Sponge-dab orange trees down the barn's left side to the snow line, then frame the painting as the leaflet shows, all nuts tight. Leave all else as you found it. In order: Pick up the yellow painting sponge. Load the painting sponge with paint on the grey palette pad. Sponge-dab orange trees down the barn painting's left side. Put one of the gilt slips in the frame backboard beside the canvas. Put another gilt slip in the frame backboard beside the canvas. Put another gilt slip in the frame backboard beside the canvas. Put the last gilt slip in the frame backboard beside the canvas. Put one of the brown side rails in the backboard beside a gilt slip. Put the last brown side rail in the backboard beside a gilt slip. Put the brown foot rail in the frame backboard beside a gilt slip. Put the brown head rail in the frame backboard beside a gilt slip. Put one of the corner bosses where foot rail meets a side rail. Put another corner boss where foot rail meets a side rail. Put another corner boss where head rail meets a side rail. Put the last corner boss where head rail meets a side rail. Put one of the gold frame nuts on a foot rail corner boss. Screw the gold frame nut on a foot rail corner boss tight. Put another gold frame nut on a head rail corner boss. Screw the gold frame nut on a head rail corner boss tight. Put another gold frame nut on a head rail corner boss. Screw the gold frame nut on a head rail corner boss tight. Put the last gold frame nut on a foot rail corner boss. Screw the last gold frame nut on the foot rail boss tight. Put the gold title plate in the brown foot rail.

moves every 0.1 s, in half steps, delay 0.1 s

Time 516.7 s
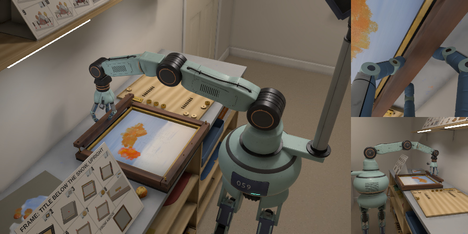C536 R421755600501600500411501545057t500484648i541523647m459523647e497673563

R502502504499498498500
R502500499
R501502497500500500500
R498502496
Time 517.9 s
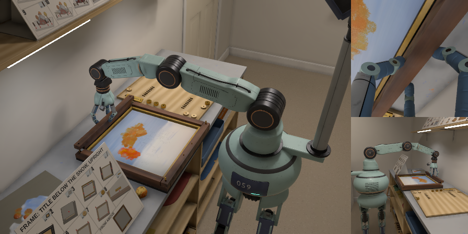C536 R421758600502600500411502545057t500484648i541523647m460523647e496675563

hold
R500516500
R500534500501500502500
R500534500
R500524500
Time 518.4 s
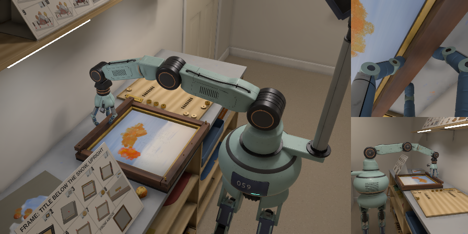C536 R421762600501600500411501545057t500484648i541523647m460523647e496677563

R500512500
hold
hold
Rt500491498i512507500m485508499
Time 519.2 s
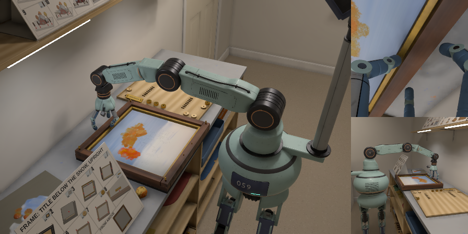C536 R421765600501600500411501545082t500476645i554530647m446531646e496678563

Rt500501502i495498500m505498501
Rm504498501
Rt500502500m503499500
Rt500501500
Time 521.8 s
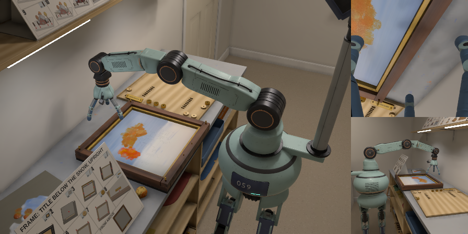C536 R421749600501600500411501545142t500418647i571541647m430541647e497670563

R540490524t500512500i490494500m510494500
R570492539t500509499i491495499m509495499
R595498553t500506499i491495499m509495499
R609500561500502500500t500505500i491495500m509495500
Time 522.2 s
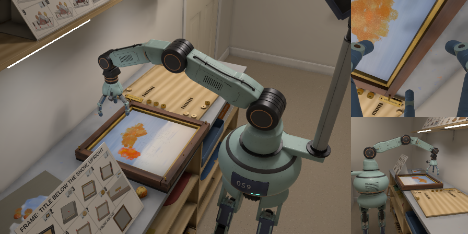C536 R433748607501600500411500545117t500433647i557533647m443533647e502659564

R613500564t500505500i490494500m510494500
R614502563t500507500i489494500m511494500
R612502562t500508500i490494500m510494500
R614502563t500509500i490494500m510494500
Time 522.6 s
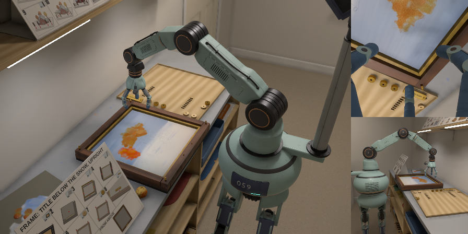C536 R458749620500600500411500545092t500441646i545526647m455526647e513644570

R615502565501502497500t500508500i490494500m510494500
R613502564t500508500i490494500m510494500
R612502562t500509500i496498500m504498500
R612500562t500512500i496498500m504497500
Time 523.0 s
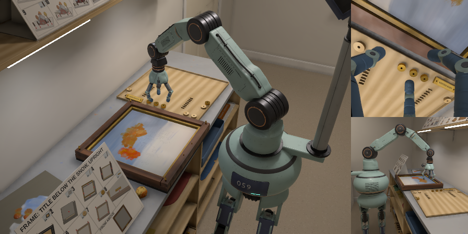C536 R483749634500600500411500546067t500451647i534519647m467519647e525637578

R614502563t500512500i496498500m503498500
R613502564t500502500i495497499m505497499
R614502563500502500500t500509497i484491495m515491495
R614502563t500504499i496498499m504498499
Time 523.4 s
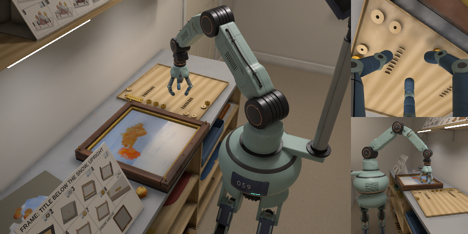C536 R508749648500600500411500546053t500462646i529517646m471516646e538634586

R614502563t500512497i489494496m511494496
R612502562t500499502i508504503m493505503
R612502562501502497500
R612502562
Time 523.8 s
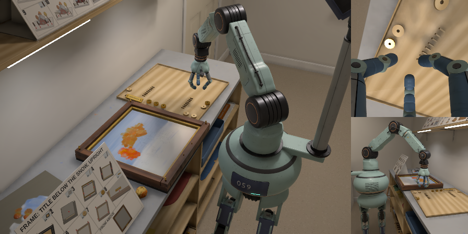C536 R533750662500600499412500547041t500469646i524514645m477514645e551635595

R605502559
R582502546i501501500
R558500532
R529500516
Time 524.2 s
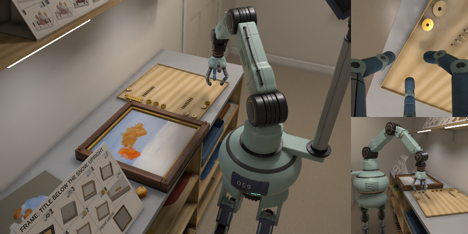C536 R554750674500600499412501547051t500466647i529517647m471517647e563639602

hold
hold
hold
R500518500
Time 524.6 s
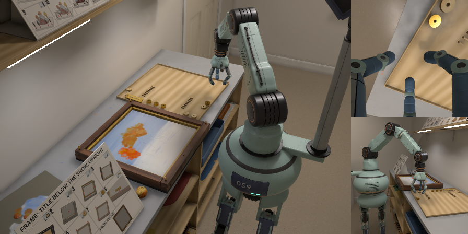C536 R556750675501600499412501547051t500466647i529517647m471517647e565640603

R500540500
R500564500
R500578500
R500574500
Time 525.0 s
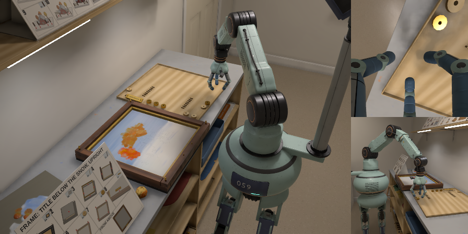C536 R556763675501600499412501547051t500466647i529517647m471517647e565647607

R500560500
R500542500
R502528499
R514514492
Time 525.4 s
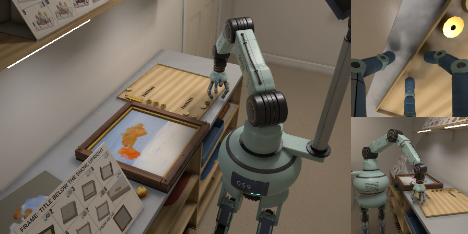C536 R556773675501600499412501547051t500466647i529517647m471517647e564653610

R527504487
R533500484
R536500483
R537500484i500497499m499498499
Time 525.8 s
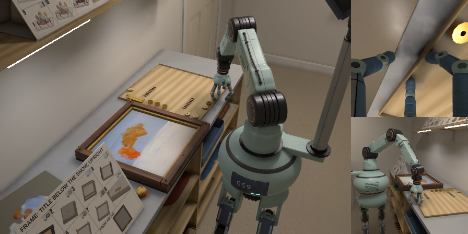C536 R562774672501600500412501547053t500466647i530519647m471519647e567651610

R537500484m499497499
R537500484500500500500i499496499
R537498484
R536500483i499496500m499498500
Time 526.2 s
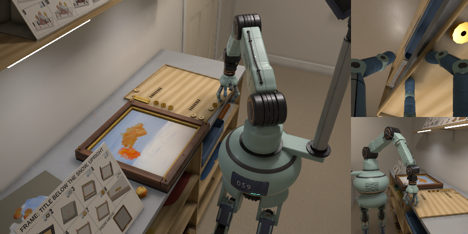C536 R570774669500600500412500547053t500466647i530519647m471518646e571648609

R536500483i499495500m499498500
R535498485m499498500
R533500484
R519500489i498495499
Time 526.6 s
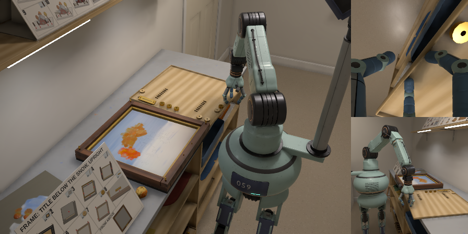C536 R577773665500600500412500547053t500466647i530518647m470516646e576646608

R507500496m500499500
Rm501500500
hold
R501496502t500506499i494495499m505499500
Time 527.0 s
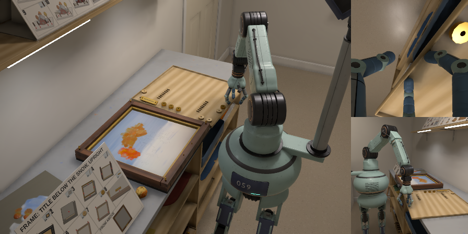C536 R579774664500600500412500547052t500466647i530517647m470516646e577645608

R498478501t500506500i495497500
R496452502t500505500m504498500
R497420499500498500500i497498499m503498499
R493402492500490500500t500509497i489493496m512493496
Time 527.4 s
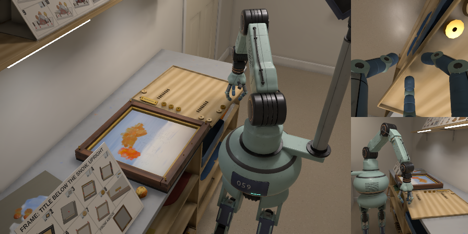C536 R578766665500600500412500547041t500472647i525514647m475515646e577642606

R476420472500464500500t500501500i499499500m501499500
R456448453500438500500
R447476445499426498500i504503502
R443494442497420499500
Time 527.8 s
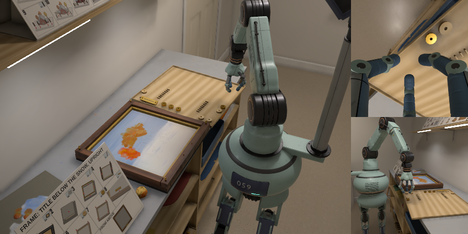C536 R572751657500600501401500516036t500474646i523513646m477513646e574629596

R444502444497422499500t500499500
R446500447500428500500
R458500457498442501500
R472500470498460501500
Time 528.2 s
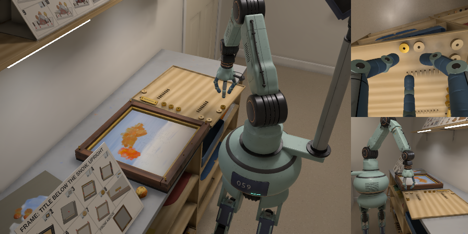C536 R559751644501600500410501456038t500473647i523514647m476513646e565622588

R486500487500480500500
R495500496
R499502498498498501500
hold
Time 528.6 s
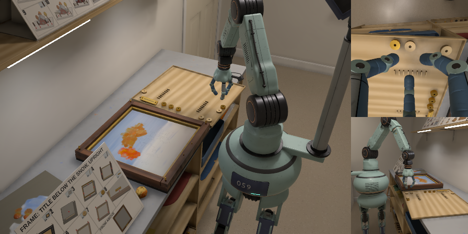C536 R557751642501600500415501448038t500473647i523514647m476513646e564622586

hold
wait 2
R501500502
hold
hold
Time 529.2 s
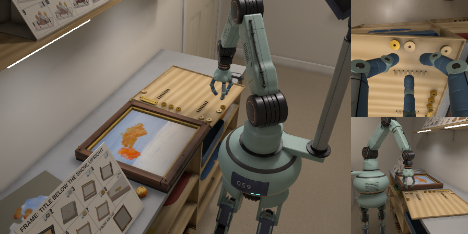C536 R557751643500600500415500447038t500473647i523514647m476513646e564622587

hold
R498518501500510500500t500505500i496497500m504498501
R498540501500522500500
R496562502500530500500t500505500i495497500m504498500
R496574502503534501500i498499500
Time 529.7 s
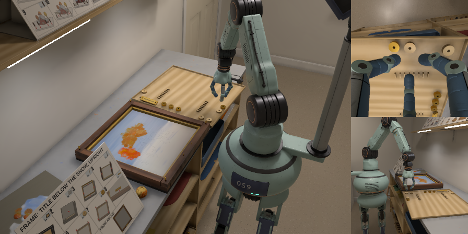C536 R557755643500600500411500454032t500476647i521512647m479512647e564624589

R498566501503524501500t500506497i492496496m509495496
R500552500500512500500t500502500i498499500m503498500
R500534500t500507497i491495496m509495496
R500524500t500513494i484491491m516491491
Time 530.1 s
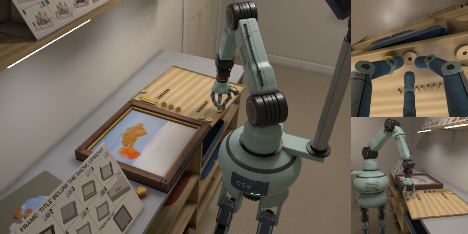C536 R557770643500600500404500471020t500482645i515509645m485509645e562634598

R500512500t500501500i498499499m503499499
Rt500493504i508505505m492505505
hold
Rt500493503
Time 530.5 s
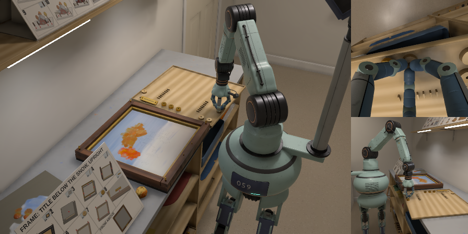C536 R557772643500600500404500471009t500487644i511506644m490506644e562635599

Rt500498500i505503502
Ri506503502
Rt500501500i507504503
Ri507504503
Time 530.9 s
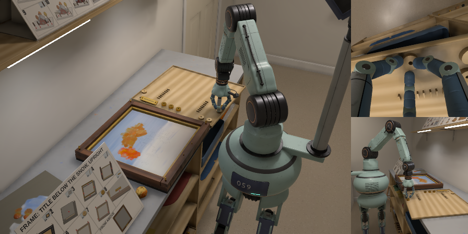C536 R557772643500600500404500471020t500480646i513508645m484510647e562635598

R499502498
R493502499i507504504
R487502501i507504504
R483502502i506505503
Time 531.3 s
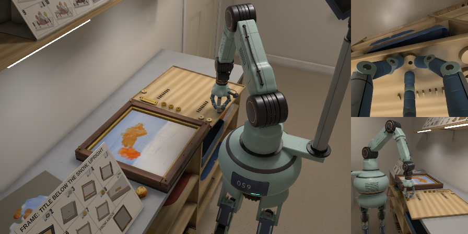C536 R556772643500600500404500471021t500481646i516508646m483510647e561635598

R483504502i503504502
R483500502i498499499
R483500502i496498498
Rt500499500
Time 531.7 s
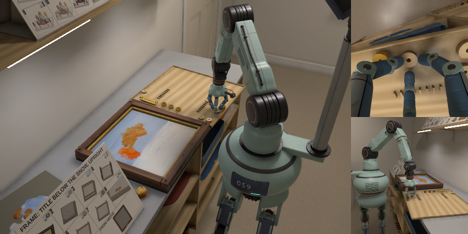C536 R552772643501600500404500471025t500481646i520512648m483510647e559636598

Ri498499499
hold
hold
Rt500500501
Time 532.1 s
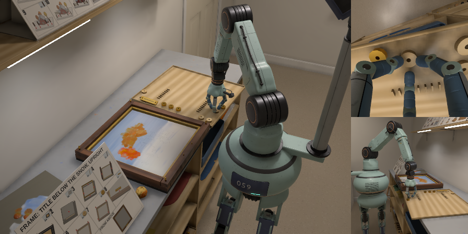C536 R551772644500600500404500471023t500481646i517510647m483510647e558636598

R500488500t500493501i505503500m495503500
R500468500501502502500t500492501
R500444500501514502500t500495500i504502500
R499422498498530501500t500499499
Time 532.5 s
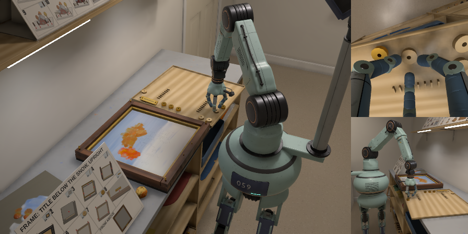C536 R551769644500600500404500472031t500475647i520512647m480512647e559633596

R499420498498538501500t500501499
R500436500499536498500
R500460500499524498500
R500484500498510501500
